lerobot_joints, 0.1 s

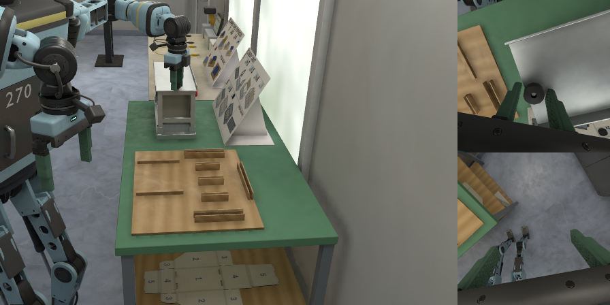R joints -22 135 30 107 124 -70 36, 425 -323 328, 0 0 -100, 0 -100 0, 110. L joints 81 102 -75 119 92 -85 -165, 280 523 212, 0 0 -100, 4 100 0, 38. Torso joints 505. Base. Camera 930 -980 772, -25 86 -45, 95 31 5
{"right_j1.pos": -21.6, "right_j2.pos": 135.3, "right_j3.pos": 30.3, "right_j4.pos": 107.1, "right_j5.pos": 123.9, "right_j6.pos": -70.5, "right_j7.pos": 35.7, "right_grip.pos": 100, "left_j1.pos": 81.4, "left_j2.pos": 102.2, "left_j3.pos": -75.0, "left_j4.pos": 118.6, "left_j5.pos": 91.6, "left_j6.pos": -84.6, "left_j7.pos": -165.3, "left_grip.pos": 35, "t1.pos": 504.5, "forward.pos": 0.0, "left.pos": 0.0, "turn_left.pos": 0.0}

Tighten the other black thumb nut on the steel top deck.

{"right_j1.pos": -21.6, "right_j2.pos": 135.4, "right_j3.pos": 30.3, "right_j4.pos": 107.1, "right_j5.pos": 123.9, "right_j6.pos": -70.5, "right_j7.pos": 35.7, "right_grip.pos": 100, "left_j1.pos": 81.4, "left_j2.pos": 102.2, "left_j3.pos": -75.0, "left_j4.pos": 118.6, "left_j5.pos": 91.6, "left_j6.pos": -84.6, "left_j7.pos": -165.2, "left_grip.pos": 36, "t1.pos": 504.5, "forward.pos": 0.0, "left.pos": 0.0, "turn_left.pos": 0.0}
